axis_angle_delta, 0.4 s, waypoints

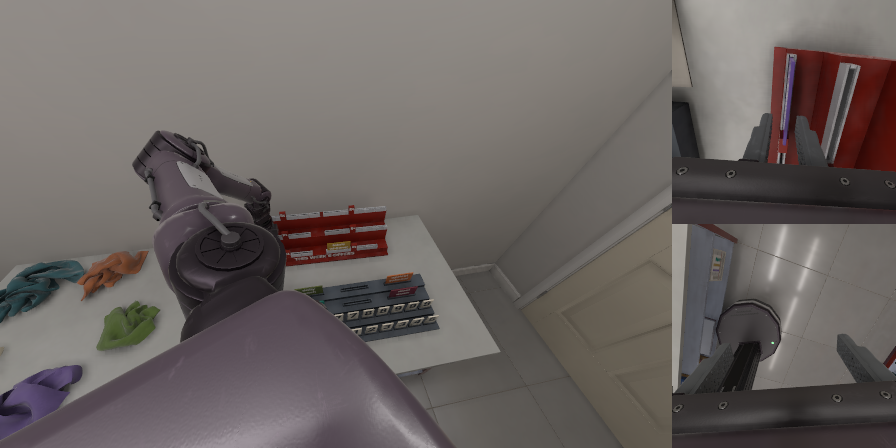R 398 -319 444, 0 0 -100, 0 -100 0, 110. L 179 675 126, 0 0 -100, 43 90 0, 24. Base. Head 57 46. Camera 97 70 841, 37 58 -73, 84 -55 0

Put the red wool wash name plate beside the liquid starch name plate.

right position: 0.1 -0.1 -0.1; rotation: 0.85 -0.49 0.19 0.1
left position: 9.9 -12.4 1.5; rotation: -0.04 0.30 0.95 0.5
base: 0.0 0.0 0.0
head: -0.1 0.0
